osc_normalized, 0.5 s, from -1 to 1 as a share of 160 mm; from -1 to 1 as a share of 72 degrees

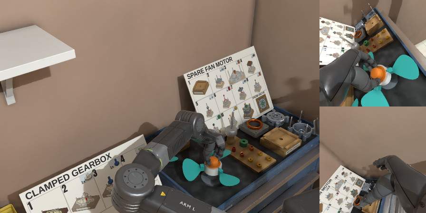R 331 -308 376, 83 35 -43, 38 -92 -1, 96, tips 15 -12 123, 21 106 124, 4 106 125, -13 107 122, -28 104 102. L 449 123 88, 0 0 -100, -40 92 0, 25, tips 16 -23 124, 25 -65 126, 6 -62 125, -10 -42 56, -22 -42 51. Base. Camera -369 597 886, 80 -28 -53, -35 -94 -3

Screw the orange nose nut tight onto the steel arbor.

[0.004, -0.003, -0.002, 0.000, 0.000, 0.000, -1.00, 0.000, 0.000, 0.000, 0.000, 0.000, 0.000, 0.000, 0.000, 0.000, 0.000, 0.000, 0.000, 0.000, 0.000, 0.000, -0.006, -0.006, -0.005, -0.002, -0.004, -0.397, 0.79, 0.000, 0.000, 0.000, 0.000, 0.000, 0.000, 0.000, 0.000, 0.000, 0.000, 0.000, 0.000, 0.000, 0.000, 0.000, 0.000, 0.000, 0.000]
